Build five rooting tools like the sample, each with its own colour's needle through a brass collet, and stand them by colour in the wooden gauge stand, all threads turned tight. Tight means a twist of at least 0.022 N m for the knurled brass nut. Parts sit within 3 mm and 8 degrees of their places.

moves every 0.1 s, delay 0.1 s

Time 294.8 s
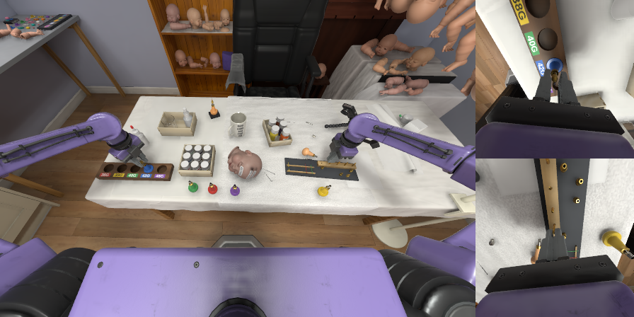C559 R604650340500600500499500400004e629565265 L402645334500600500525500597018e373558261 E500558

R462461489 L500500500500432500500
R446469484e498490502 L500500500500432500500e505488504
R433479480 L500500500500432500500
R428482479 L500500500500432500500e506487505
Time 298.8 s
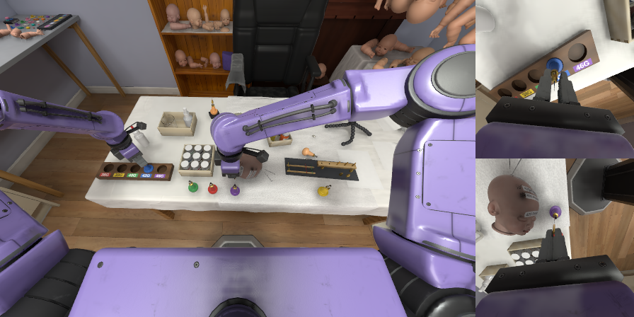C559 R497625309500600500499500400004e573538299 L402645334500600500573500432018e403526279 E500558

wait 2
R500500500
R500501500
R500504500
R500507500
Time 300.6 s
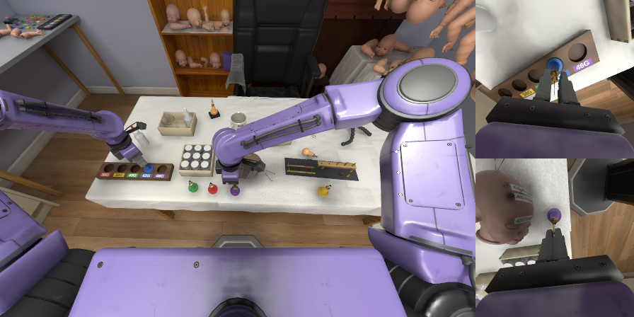C559 R496637308500600500499500400004e570543302 L402645334500600500573500432018e403526279 E500558

R501502499
hold
R500503500
R500504500
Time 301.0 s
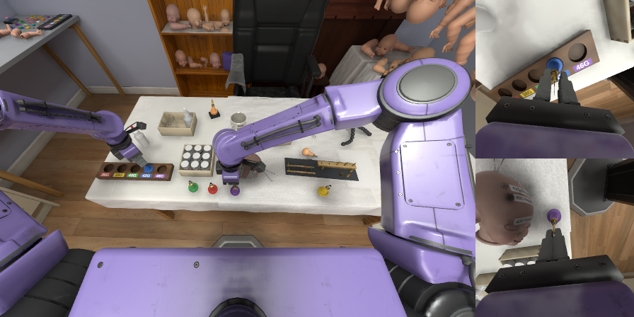C559 R497637308500600500499500400004e570543302 L402645334500600500573500432018e403526279 E500558

R500504500
hold
hold
hold
R500506500 L500501500500524500482e489505495
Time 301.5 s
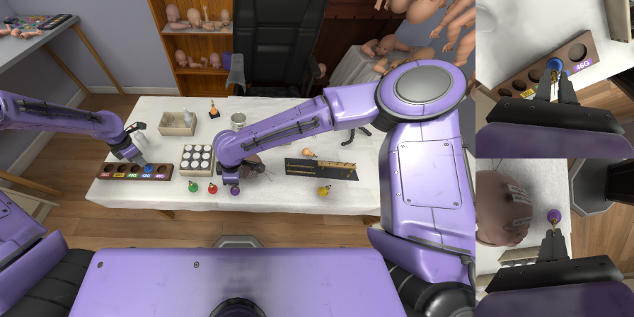C559 R497639308501600500499500400004e570544303 L402645334500600500573500432018e403526279 E500558

R500511500 L500502500500547500500e478511491
R500516500 L500503500500564500500e470516487
R500515500 L500503500500568500500
R500511500 L500504500500569500500e470522486
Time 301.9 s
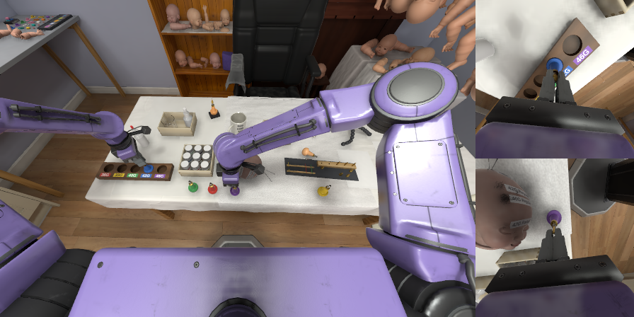C559 R497643308501600500499500400004e569546304 L402645334500600500526500403010e394531275 E500558

R500505500500500500514 L500505500500569500500e471524486
L500505499500568500500e472526486
R500498501 L500505499500568500500e475526487
R500491501 L500505499500569500500e478526488
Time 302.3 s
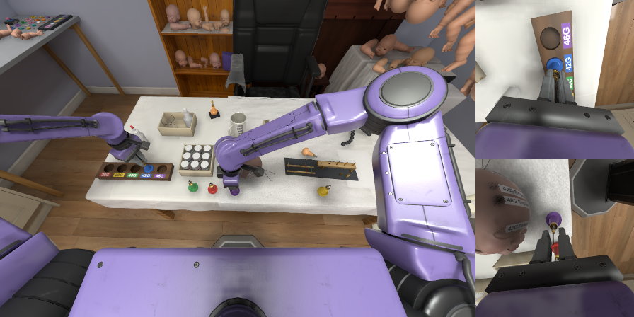C559 R497645308501600500499500400018e568547304 L402645334500600500445500417010e384539270 E500558

R500482501 L500505500499569500500e481526490
R504469501 L500505500499569500500e483525491
R512461503500499500500 L499505500499568499500e485524492
R528465505500497500500 L500505499500568499500e487523492
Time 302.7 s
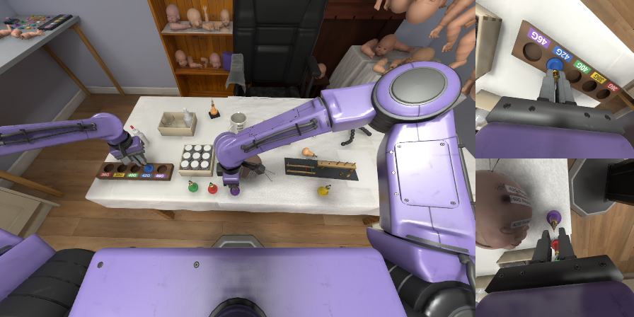C559 R498637309500600500499500400018e572542302 L402645334499600500401499486010e378547266 E500558

R544477508500496500500 L500505499500569500500e489521492
R561493511500495500500 L500505499500569500500e491520494
R571504513500494500500 L500505500499569500500e492519495
R577511513500493499500 L500505500499568500500
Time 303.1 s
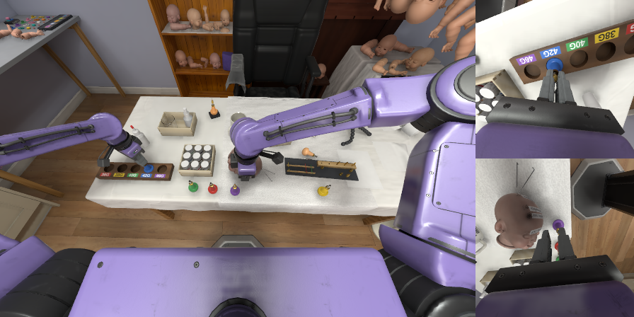C559 R514629311500600501504501400018e592541295 L402645334500600500424500565010e374554264 E500558

R578514513499493499500e567524466 L500505500500569500500
R578514513499494499500e563529461 L500505499500569500500
R578514513500494499500 L500505499500569500500
R578514513500494499500 L500505499500569500500
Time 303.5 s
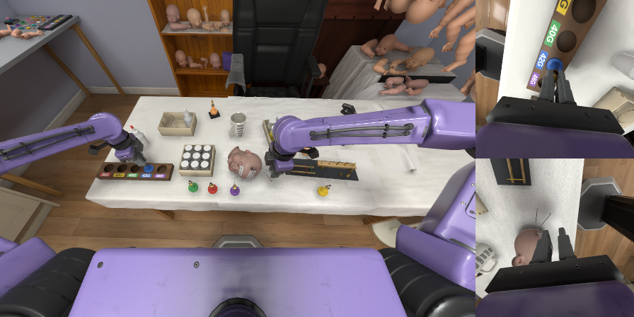C559 R538633315499600500511500401018e610548285 L402645334500600500488500599010e373557263 E500558

R578514513500493499500 L500505499499569500500
R578514513500493499500e536534450 L499505499499569500500
R579514513500493498500e529534451 L499505500499569500500e497510498
R579515512499494498500 L500505500500569499500
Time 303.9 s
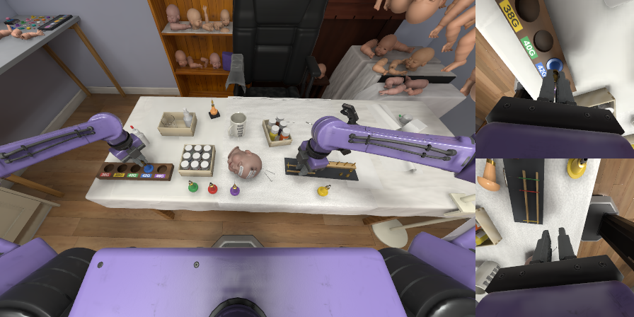C559 R569638320499600501520501402018e630562263 L402645334499600500574500567010e372561262 E500558

R579514512500494498500 L500505499500568499500
R578514513500494499500 L500505499500569500500
R577515513500493499500 L500505499499565500500
R569519511500494499500 L500505500499546500500
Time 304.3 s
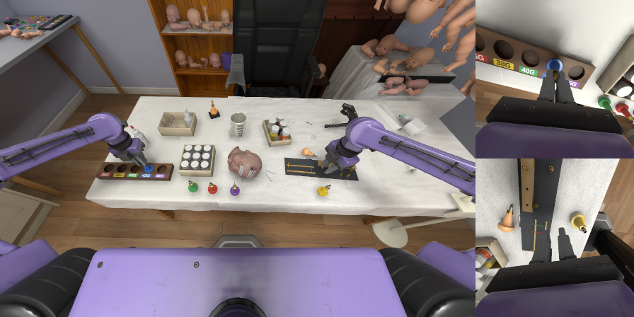C559 R596643324499600500528501404018e634570250 L402645334500600501599500489010e371563261 E500558

R557523509500495499500
R538524506
R522520504 L499504499500498500510
R509512502 L499502499500476500508
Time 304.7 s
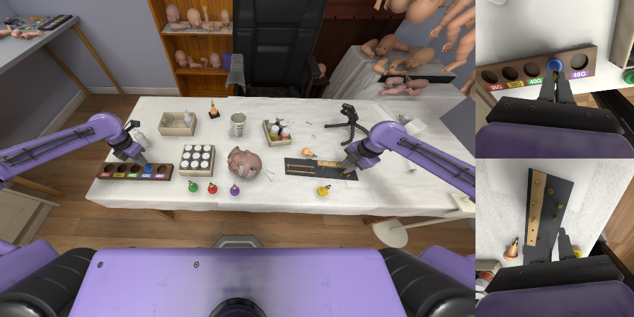C559 R615650327499600500533501406018e634572249 L402645334500600500592500461010e371563261 E500558

L500500499500453500500e500498499
L500500499500437499500
R500500500 L500500499500436500500
L500500500500455500500
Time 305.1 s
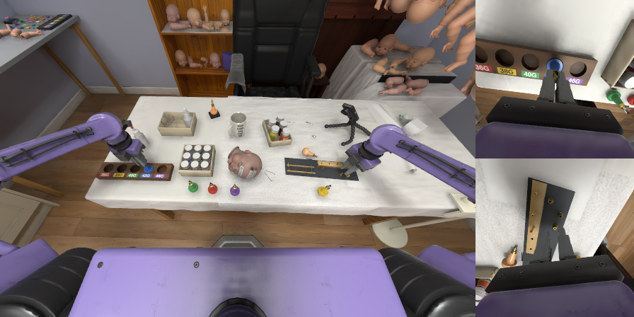C559 R617652327500600500533500406018e634572249 L402645334500600500599500515010e371562260 E500558

L500500500500477500500
L500500500
hold
hold
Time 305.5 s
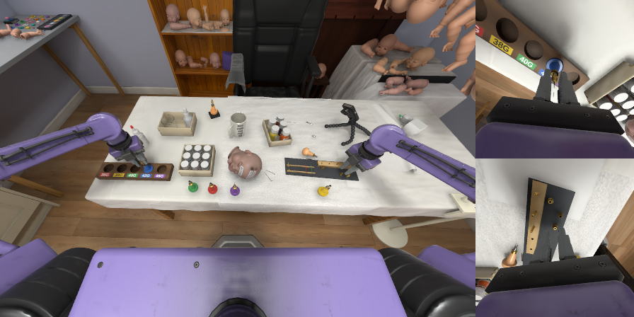C559 R617652327500600500533500406018e634572249 L402645334500600500590500544018e372561261 E500558

hold
hold
R500507500 L500500500500477500500e500499500
R501515499 L500500500500453500500
R501522499 L500500500500436500500
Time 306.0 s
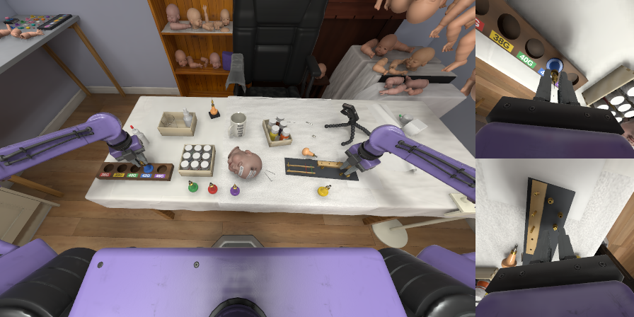C559 R617654327500600500533500406018e634572250 L402645334500600500577500564018e372561261 E500558

R501524499 L500500500500433500500e502493502
R500520500500499500500 L500500500500432500500
R500515500 L500500500499432500500
R500508500 L500499500500431500500e504490504
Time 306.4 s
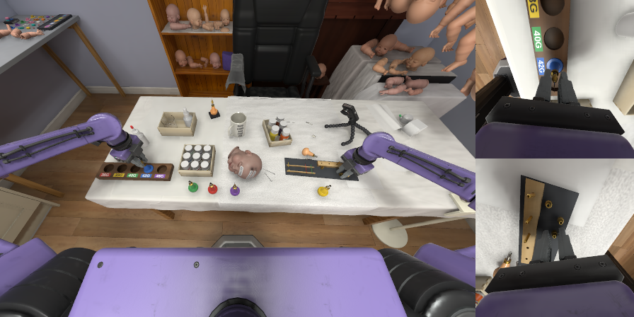C559 R617662327500600500533500406018e634571253 L402645334500600500504500600018e373558262 E500558

L500500500500431500500
L501500500500432500500
R500499500500500500482 L500500500500432500500e506487506
L500500500500432500500
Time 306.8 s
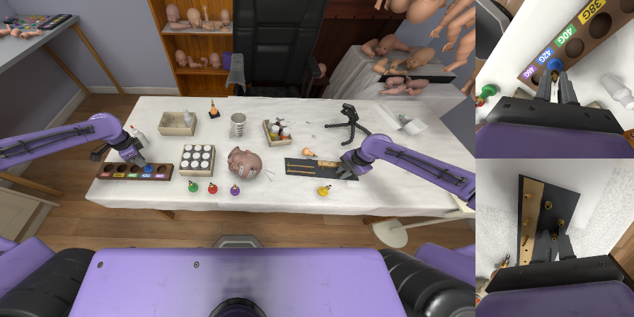C559 R617663327500600500534500406011e634571253 L402645334500600500428500569018e375553264 E500558

L500500500500432500500e507485505
L500500500500432500500
R500499500 L500499500500432500500e511481507
R500494500 L500499500500432500500
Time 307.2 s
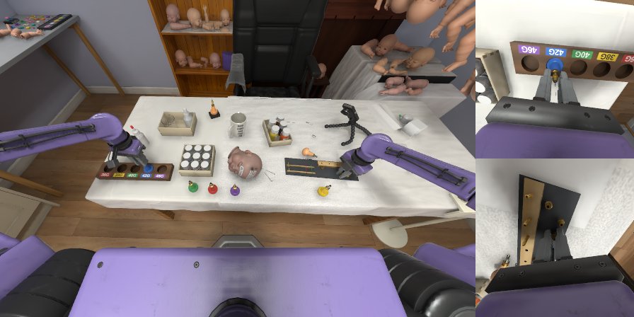C559 R617663327500600500534500406011e634571253 L402645334500600500400500492018e378547266 E500558

R498486500500501500500 L500500499500432500500e514479509
R490477498500502500500 L499500499500432500500
R480471496500503500500 L499500499500432500500e519478511
R463469494500505500500 L499500500500432500500
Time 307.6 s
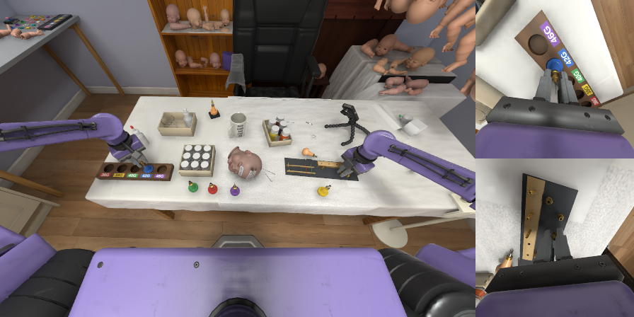C559 R614656326500600500532500405011e634571250 L402645334500600500440500420018e384539270 E500558

R449471492499508500500 L500500500500432500500e523479513
R436475490499510500500 L500500500500432500500
R429480489499511500500e494485522 L500500500500432500500e527481514
R425482487500511500500 L499500500500432500500
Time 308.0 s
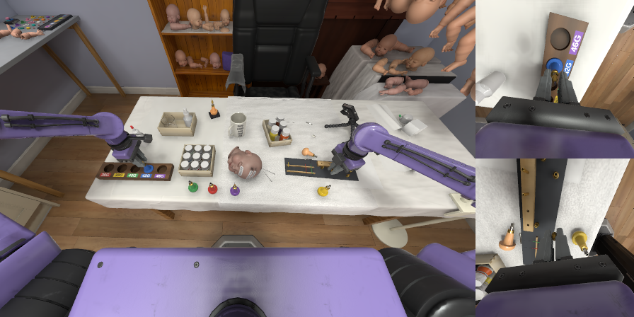C559 R596647324501600500523500403011e634570252 L402645334500600500510500400018e391533273 E500558

R423484487500512501500 L500500500500436500500
R423484487500512501500 L500499500500455500500
R423484487500512501500 L500500500500481500482
R422484487500512501500e465468549 L500501500500517500500
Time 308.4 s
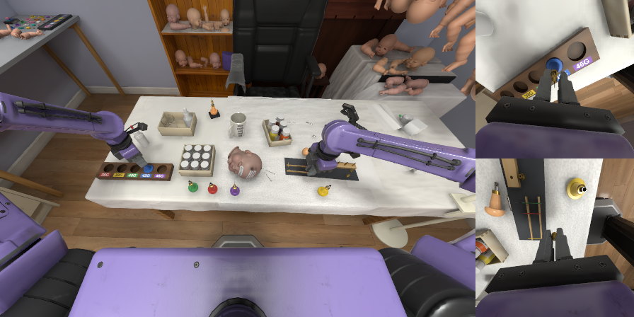C559 R569641320501600500508500400011e629561264 L402645334500600500571500430018e401527278 E500558

R422483487500512501500e457469549 L499503500500546500500
R422484487499511501500e450471548 L499504500500563500500
R422483487500511501500e445470543 L499505500500568500500
R421484488500512501500e439473539 L499506500500570500500
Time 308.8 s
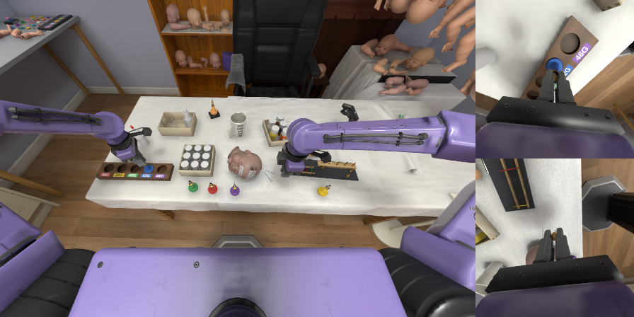C559 R542635316502600500494500400011e614549282 L402645334500600500527500404010e396529277 E500558

R421484488500512501500e435475533 L499507500500570500500
R423487489499512502500e434480527 L499507500500570499500
R427490489499511502500e435483520 L499507500499569499500
R437496491500509502500e444491515 L499507500499569500500
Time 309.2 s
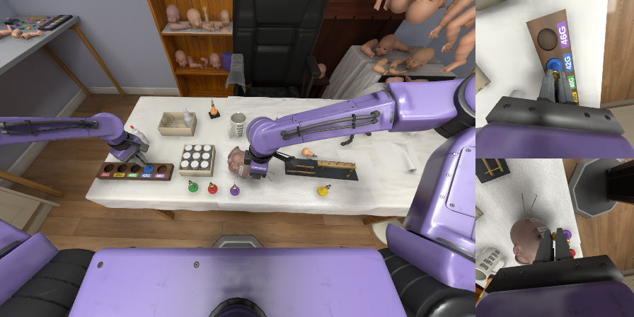C559 R512630311501600500478500403011e586538297 L402645334500600500437500422010e384539271 E500558

R450502494500507501500e454498512 L499507500500570500500
R468508497 L500507500500570500500
R482510499500503501500 L500506500500570500500e485524491
R492508500 L499506500499569500500e487524492
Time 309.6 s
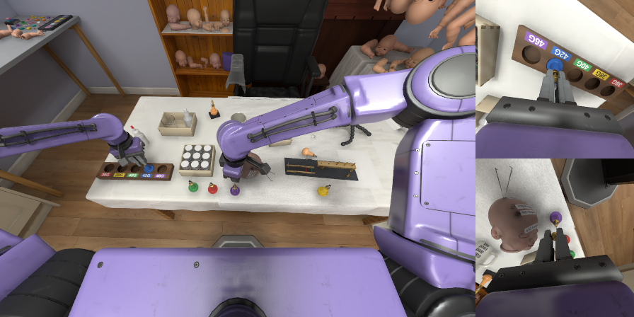C559 R499631309501600500471500404011e573538300 L402645334499600500400499496010e378547267 E500558

L499507500499569500500e488523492
L499506500499570499500e491521495
L499506500500566499500e493516495
L499506500500546499500e495513497
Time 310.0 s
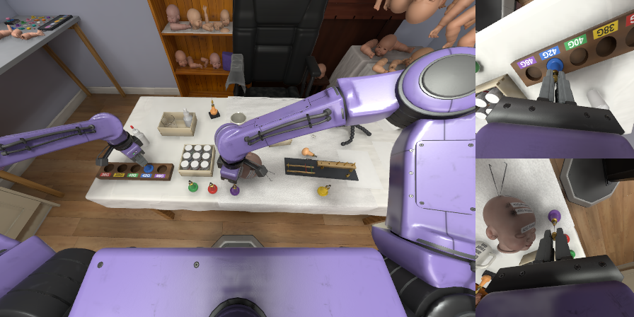C559 R498632308500600500470500404011e572539300 L402645334500600500424500564010e375552265 E500558

L499506500500523500500
hold
hold
hold
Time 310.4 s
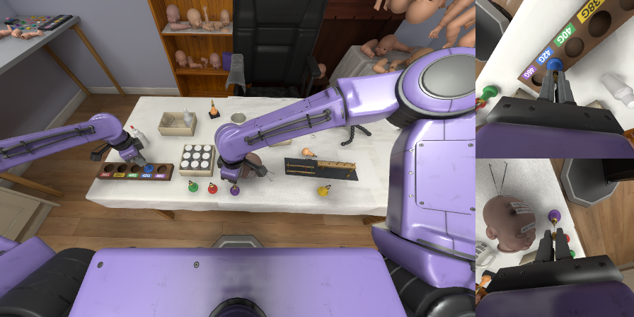C559 R498632308500600500471500404011e572539300 L402645334500600500446500584010e374555264 E500558

hold
hold
R499501502
R498501503
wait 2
R500500501
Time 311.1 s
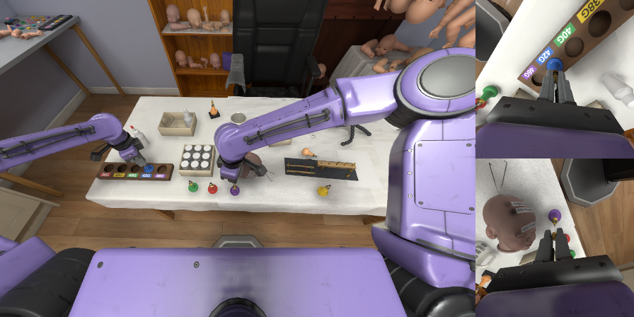C559 R498632309500600500471500404011e572539300 L402645334500600500446500584010e374555264 E500558

hold
R500501501 L499506500500505500500
R500506501 L499506500500524500500
R500512500 L499506500499547500500
R500520500 L499506500499563500500
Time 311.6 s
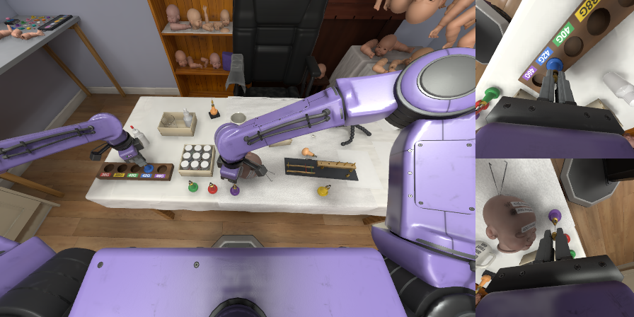C559 R498633309500600500471501404011e571539301 L402645334500600501460499591010e373556263 E500558

R499526500 L499506500499568500500e496514498
R500526501 L499506500500569500500
R499522501 L499506499500569500500
R500515501 L499506499500570500500
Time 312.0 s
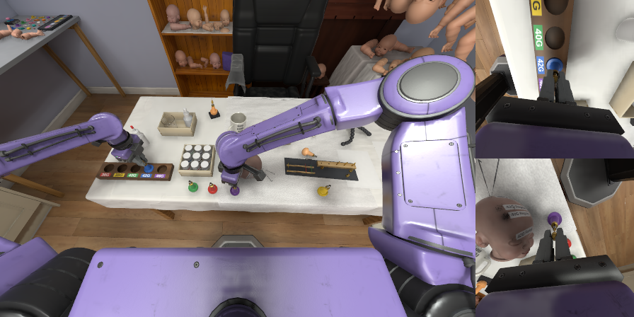C559 R498642309500600500471500404011e569543303 L402645334500600500539500592010e372560262 E500558

R499508501500500500510 L499506499500570500500
R500504501499500500506e501506502 L499506499499570500500
Re502505502 L499506499499570500500
L499506499499570500500
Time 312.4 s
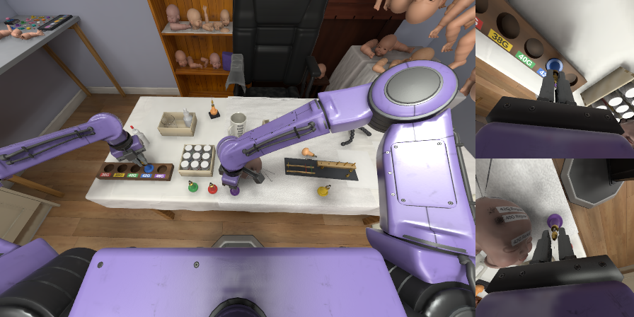C559 R498645309500600500470500404017e569545304 L402645334500600500595500532010e372562262 E500558

L499506499500566500500
L499506498500546500500
R499500500 L498506499500524500500
hold
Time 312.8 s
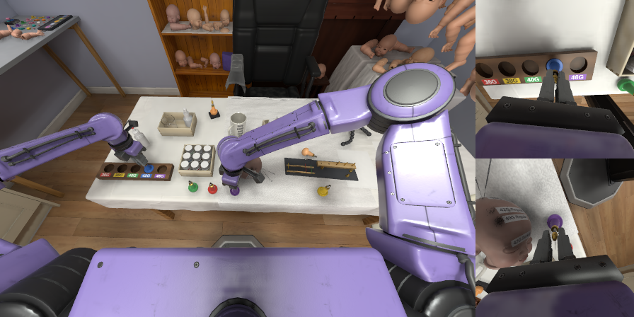C559 R498645309500600500471500404017e569545304 L402646334500600501593500464010e371563261 E500558

hold
hold
R500502501500479500500
R500504500500458500500e509517505
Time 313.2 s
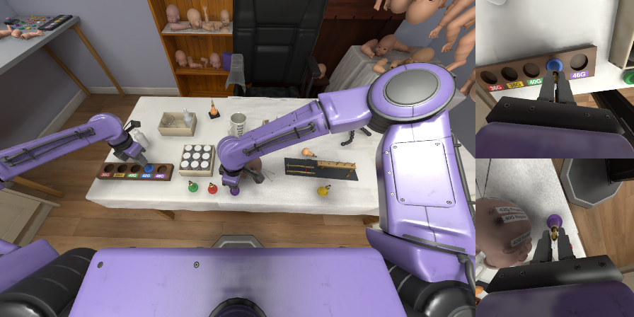C559 R498645309500600500471500404017e569546304 L402646334500600501592500461010e371563261 E500558

R501506500500443500500e512524507
R501506500500443500500e512523506
R501504499500460500500e508516504
R501502497500480500500
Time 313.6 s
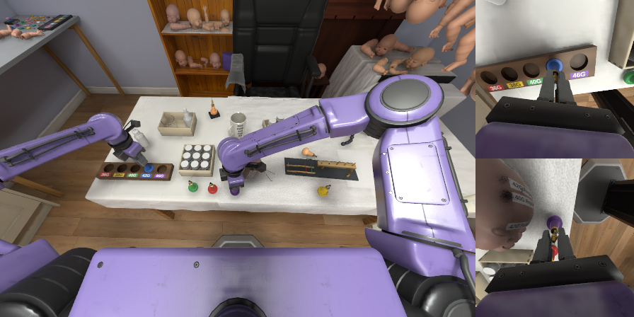C559 R499646308500600500535500406017e573553306 L402645334500600501592500461010e371563261 E500558

R501501497
L498506499499501500510
R499501502500498500500 L499503499
R498500505500496500500 L499500499
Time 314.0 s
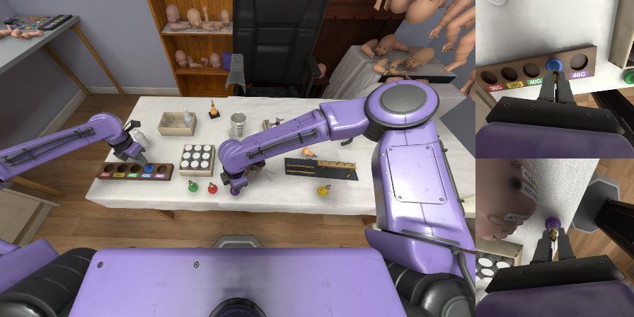C559 R499647307500600500544500410017e574554306 L402645334500600500592500461010e371563261 E500558

R498500504
L500496499
hold
R500500500
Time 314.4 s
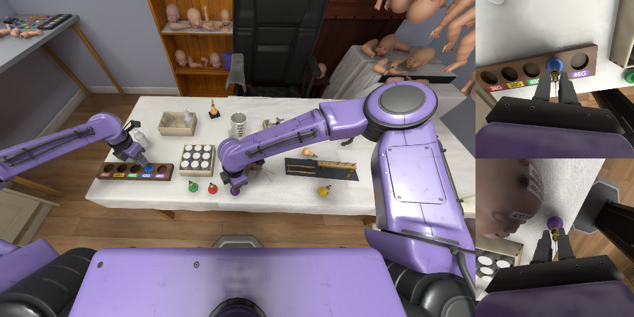C559 R499647308500600500548500412017e574554306 L402645334500600500592500460020e371563261 E500558

hold
hold
hold
hold
hold
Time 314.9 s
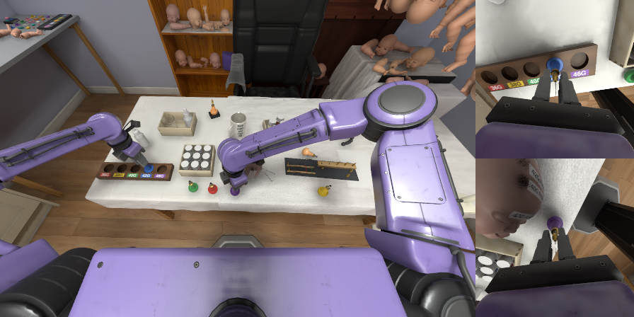C559 R499647308500600500548500412017e574554306 L402645334500600500592500460020e371563261 E500558

R500500499
R501500499
hold
hold
hold
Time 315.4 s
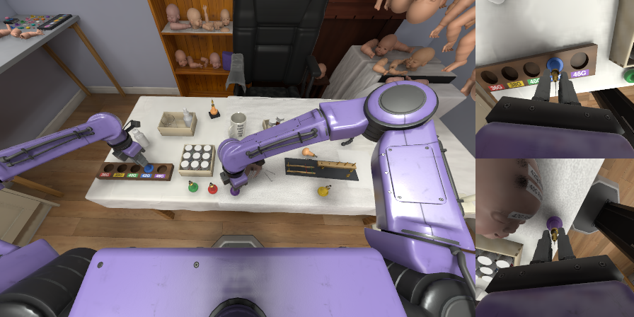C559 R499647308500600500548500412017e574554306 L402645334500600500592500460020e371563261 E500558

R500501500500524500484 L500500500500475500500
R500501500500548500500e490485497 L500500500501451500500e501500500
R500502499500566500500 L500500500501433500500
R500502499500570500500e485479494 L500500500500430500500
